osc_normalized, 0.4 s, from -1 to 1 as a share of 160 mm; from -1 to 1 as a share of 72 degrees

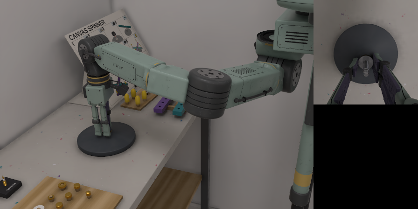R 661 284 50, 0 0 -100, -28 96 0, 34. Camera 37 1022 595, 45 -77 -45, -87 -49 -5

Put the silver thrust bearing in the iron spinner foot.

[0.000, -0.001, -0.004, 0.000, 0.000, 0.000, 0.16]
